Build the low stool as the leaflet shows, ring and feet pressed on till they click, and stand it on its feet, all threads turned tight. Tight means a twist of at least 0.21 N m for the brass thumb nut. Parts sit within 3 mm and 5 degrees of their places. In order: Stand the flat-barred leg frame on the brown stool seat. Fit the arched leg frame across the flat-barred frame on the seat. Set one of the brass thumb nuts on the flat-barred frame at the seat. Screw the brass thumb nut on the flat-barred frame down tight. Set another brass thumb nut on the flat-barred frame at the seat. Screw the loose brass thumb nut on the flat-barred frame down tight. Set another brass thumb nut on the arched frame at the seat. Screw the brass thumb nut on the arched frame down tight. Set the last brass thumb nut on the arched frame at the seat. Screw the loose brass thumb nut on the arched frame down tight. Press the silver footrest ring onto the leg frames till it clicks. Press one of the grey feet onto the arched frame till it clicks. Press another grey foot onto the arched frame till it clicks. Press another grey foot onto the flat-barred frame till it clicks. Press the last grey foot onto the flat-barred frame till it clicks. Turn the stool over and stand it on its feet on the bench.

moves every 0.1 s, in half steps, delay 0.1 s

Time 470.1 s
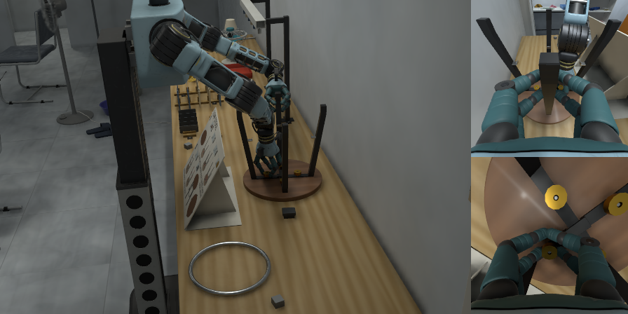C528 R520751696506600508579500438000t519492625i519503624m481518630r481482630e499650633 L531699730501534406400500499014t518515630i519484630m481484630r481515630e463643781

Rt500487505i500517506m500498500r500502500
Rt500497501i500504502m500487495r500513495
Rt500519490i500476484m500463478r500537478
Rt500535475i500456459m500449454r500551454
Rt500531477i500461460m500449450r500552450
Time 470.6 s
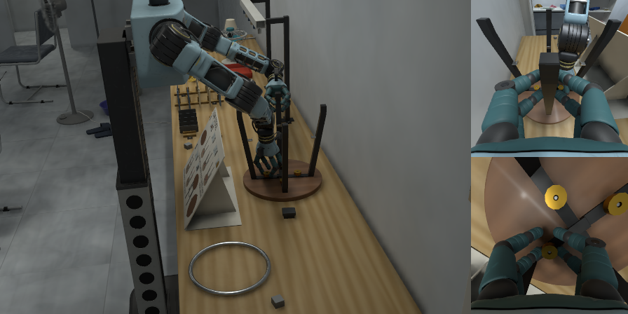C528 R520751696506600508579500438004t519488627i519508626m481518630r481482630e499650633 L531699730501534406400500499014t518515630i519484630m481484630r481515630e463643781

Rt500522484i500470472m500450454r500550454
Rt500517489i500477481m500454463r500546463
Rt500512492i500483487m500459471r500541471
Rt500507496i500490493m500465479r500535479
Rt500501499i500497498m500472486r500527486
Rt500496502i500506503m500481492r500519492
Rt500490505i500514506m500490497r500509497
Rt500486506i500520508m500498500r500502500
Rt500505498i500493497m500474488r500526488
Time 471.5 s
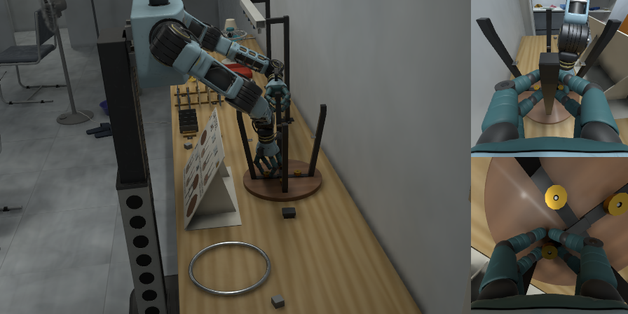C528 R520751696506600508579500438008t519485628i519509625m481518631r481481630e499650633 L531699730501534406400500499014t518515630i519484630m481484630r481515630e463643781

Rt500527483i500467474m500455466r500545466
Rt500537472i500455455m500448448r500552449
Rt500524481i500468467m500449449
Rt500519487i500476478m500452458r500548458
Rt500514492i500482487m500456467r500544467
Rt500509495i500489492m500462475r500538475
Rt500503499i500496498m500469483r500531483
Rt500497501i500503501m500477489r500523489
Rt500492504i500511505m500486494r500514494
Rt500486506i500519508m500496499r500504499
